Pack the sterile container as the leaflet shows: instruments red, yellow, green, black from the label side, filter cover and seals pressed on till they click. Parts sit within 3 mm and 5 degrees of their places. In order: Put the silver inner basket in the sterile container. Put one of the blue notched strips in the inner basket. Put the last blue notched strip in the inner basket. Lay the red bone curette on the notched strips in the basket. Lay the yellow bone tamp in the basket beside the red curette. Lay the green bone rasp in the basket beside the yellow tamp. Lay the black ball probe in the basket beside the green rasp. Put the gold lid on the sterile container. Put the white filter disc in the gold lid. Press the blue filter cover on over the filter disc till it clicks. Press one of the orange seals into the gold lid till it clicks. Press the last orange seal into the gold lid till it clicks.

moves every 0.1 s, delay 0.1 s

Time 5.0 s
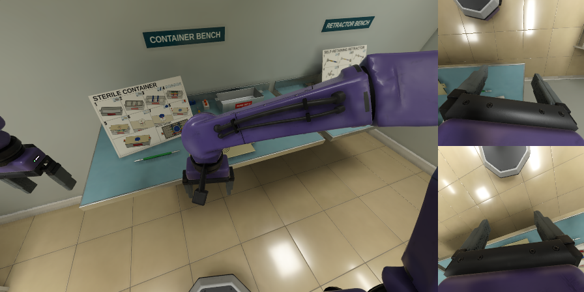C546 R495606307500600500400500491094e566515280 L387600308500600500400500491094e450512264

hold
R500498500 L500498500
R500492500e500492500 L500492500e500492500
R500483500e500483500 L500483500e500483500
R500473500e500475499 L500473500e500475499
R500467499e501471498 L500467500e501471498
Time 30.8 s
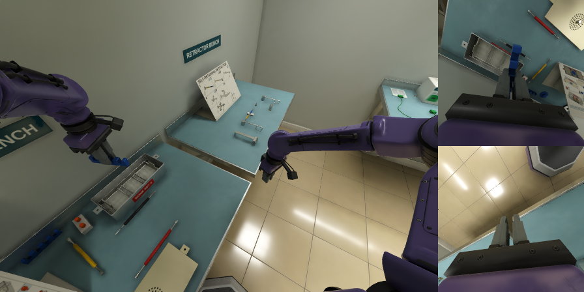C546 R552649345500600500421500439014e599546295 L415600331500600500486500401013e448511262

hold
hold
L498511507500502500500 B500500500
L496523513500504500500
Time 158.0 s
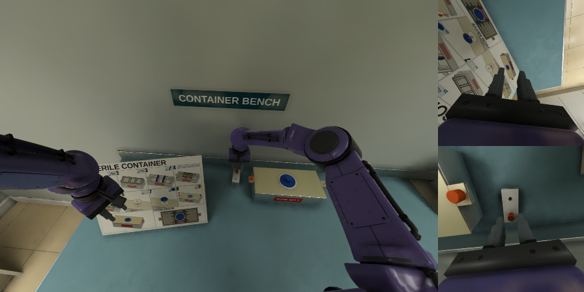C546 R524668372500600500400500504028e566569313 L422627301500600500447500415029e442507253

R500518500
R500513500
R500507500
hold
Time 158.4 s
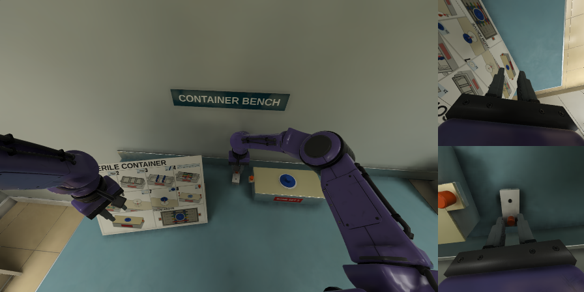C546 R525673372500600500400500504028e564572313 L422627301500600500447500415029e442507253

hold
hold
R500500500500501500472
hold
hold
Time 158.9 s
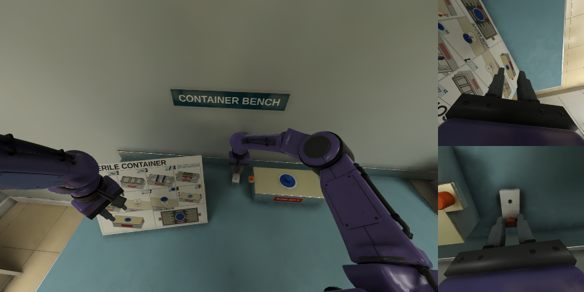C546 R525673372500600500400500504015e564573313 L422627301500600500447500415029e442507253

hold
R500497500
R501484500
R503468499e511478498
R507450496e520464494
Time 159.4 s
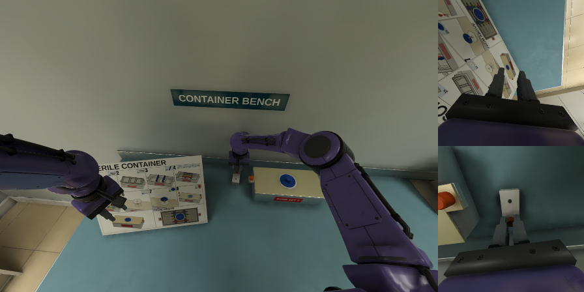C546 R525672372500600500400500505014e564572313 L422627301500600500447500415029e442507253

R514439492e527455490
R525436485e536451485
R538441479e545452479
R550454473e552459474
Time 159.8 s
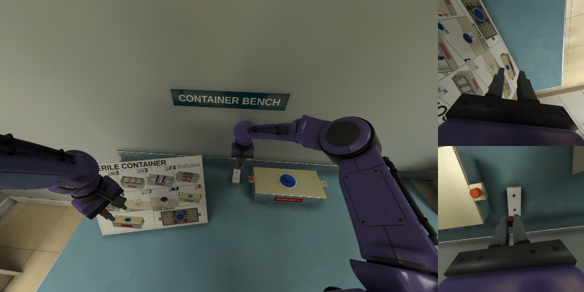C546 R528655370500600501400500505014e572559311 L422627301500600500447500415029e442507253

R559468468e556467470
R565482466e558477467
R568492465e558486465
R570499467e556494464
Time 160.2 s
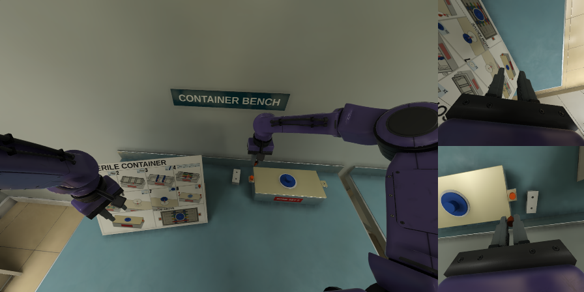C546 R545643361500600501400500505014e589547302 L422627301500600500447500415029e442507253

R572502470e555501462
R573504475e552507461
R575505479e548512461
R576506484e543516462
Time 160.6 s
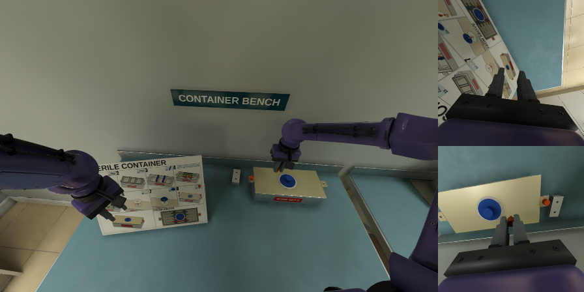C546 R567642352499600501400499505014e607546290 L422627301500600500447500415029e442507253

R577507489e538520464
R578509493e532522468
R578510496e527523471
R577513498e521522477
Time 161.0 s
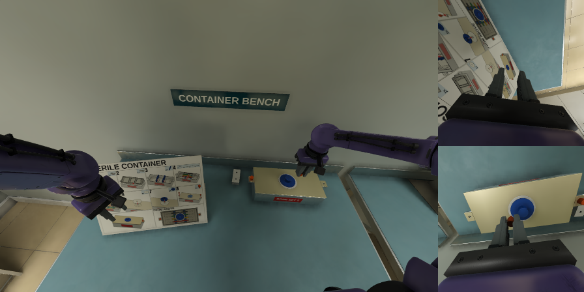C546 R590644348499600501400499505014e620552278 L422627301500600500447500415029e441507253

R573517499e516522483
R561522499500499499500
R546524498
R528519499
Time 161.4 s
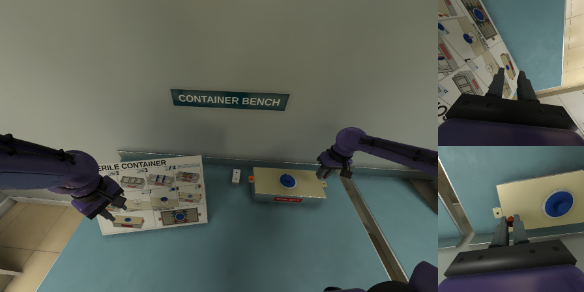C546 R613649348499600500400499504014e625559272 L422627301500600500447500415029e441507253

R514511500500500499500
hold
hold
hold
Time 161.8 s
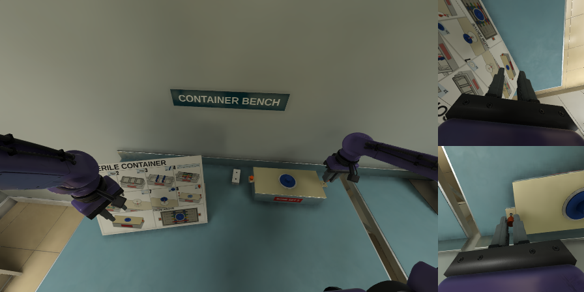C546 R620654347500600500400500504014e626561272 L422627301500600500447500415029e442507253

hold
R499504500499500500500
R499509500
R499511500
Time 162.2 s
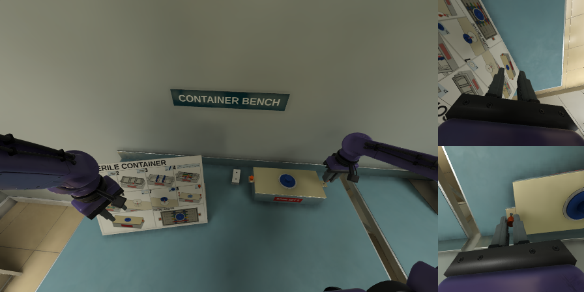C546 R620654348500600500400500504014e626561273 L422627301500600500447500415029e442507253

R500511500499501500500
R500507500
hold
hold
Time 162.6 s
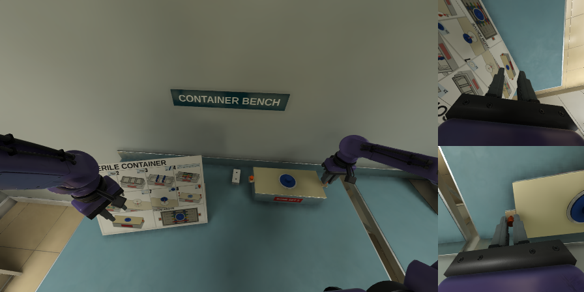C546 R620657347500600499400500505014e625562275 L422627301500600500447500415029e442507253

hold
R500505500
R500509500
R500513500
R500518500
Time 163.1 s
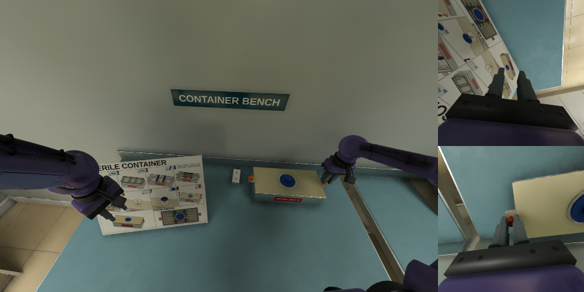C546 R620658348500600499400501505014e625562276 L422628302500600501447501415029e442507254

R501518502
R501515501
R501516501
hold
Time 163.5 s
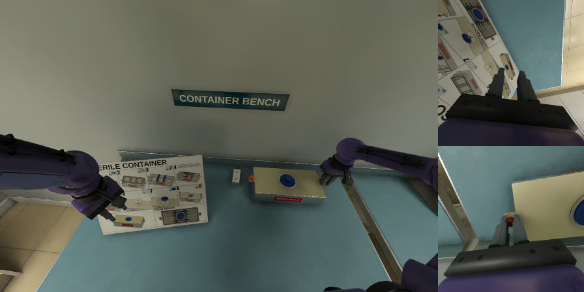C545 R621660349501600499400501504014e625563279 L423628302500600501447501415029e442507254

hold
R501514501499500501500
hold
hold
R501507500
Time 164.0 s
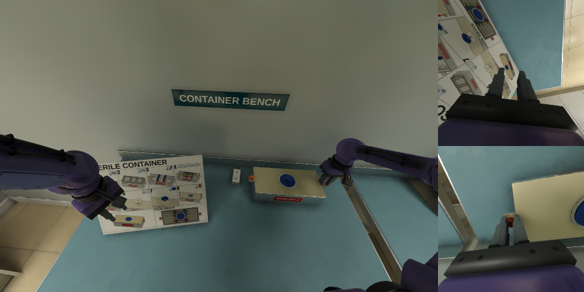C545 R620661349500600499400500504014e624563279 L423628302500600501447501415029e442507254

R500501500
R500499500
R500497500
hold
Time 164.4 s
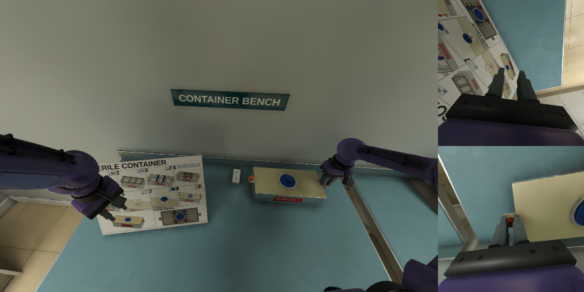C546 R620661347500600498400500504014e624562276 L422627301500600500447500415029e442507253

hold
hold
hold
R499497500500500500540
R499497500500500500540
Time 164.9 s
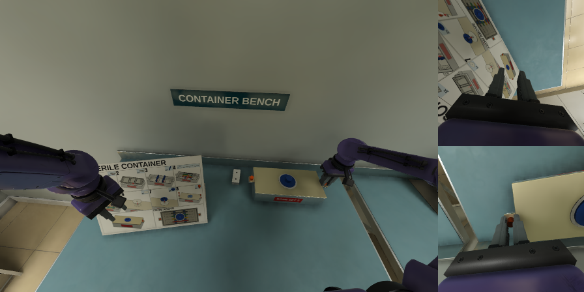C546 R620661347500600499400500504017e624562276 L422627301500600500447500415029e441507252

R499498499500500500532
Re501502499
hold
hold
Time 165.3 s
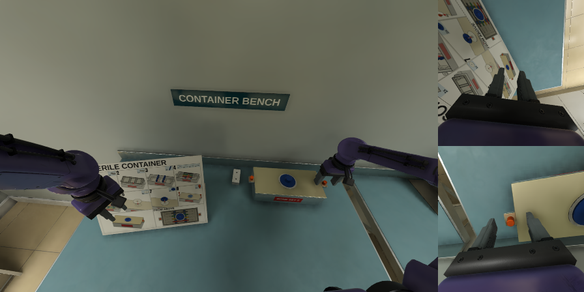C546 R620660347500600499400500504064e624562276 L422627301500600500447500415029e442507253

R500492498
R501479494
R504463485e515499469
R507452473e525519447
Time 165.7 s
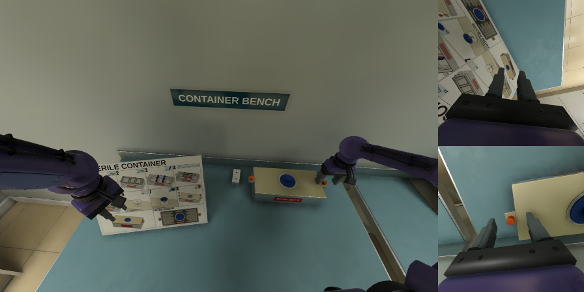C546 R620656346500600499400500504064e625562274 L422627301500600500447500415029e442507252

R507449463e529556433
R506453458e521586434
R507460458e509586444
R510467461501500499500e499567458
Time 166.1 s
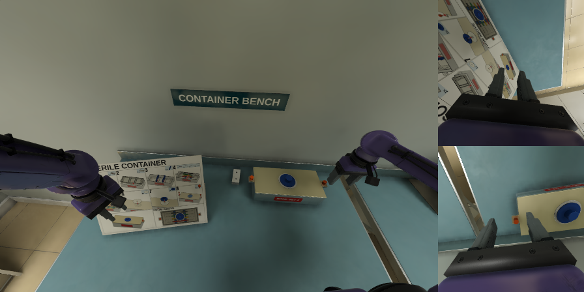C546 R621641336499600500400499504064e633574256 L422627302500600500447500415029e441507253

R511474465
R509483475
hold
hold
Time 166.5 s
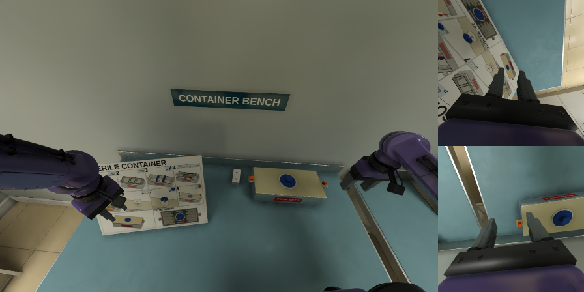C546 R624633326500600501400500504064e633593243 L422627301500600500447500415029e442507253

R501499498
hold
hold
hold
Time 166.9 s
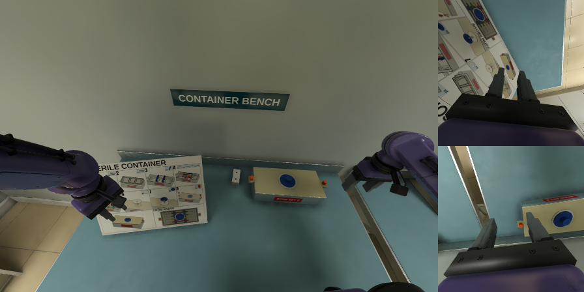C546 R625632325500600500400500504064e633593242 L422627301500600500447500415029e442507253

hold
hold
hold
hold
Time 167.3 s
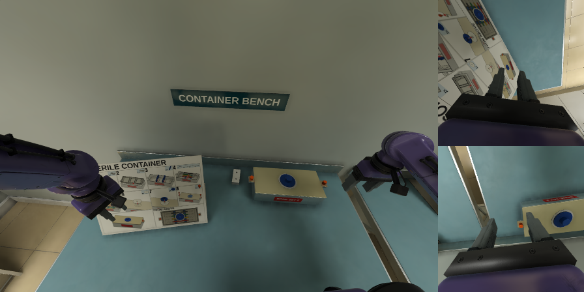C546 R625632325500600500400500504064e633593243 L422627301500600500447500415029e442507253

hold
hold
hold
hold
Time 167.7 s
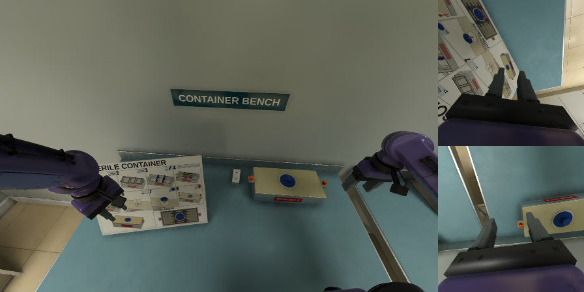C546 R625632325500600500400500504064e633593243 L422627301500600500447500415029e442507253

hold
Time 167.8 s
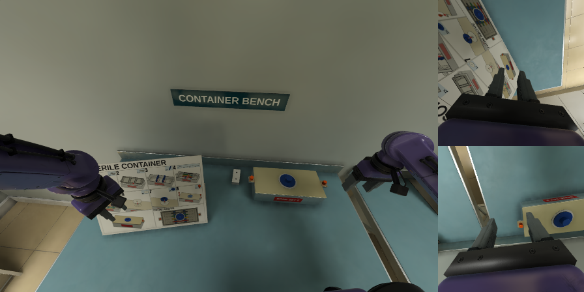C546 R625632325500600500400500504064e633593243 L422627301500600500447500415029e442507253

hold
hold
R500500500
done
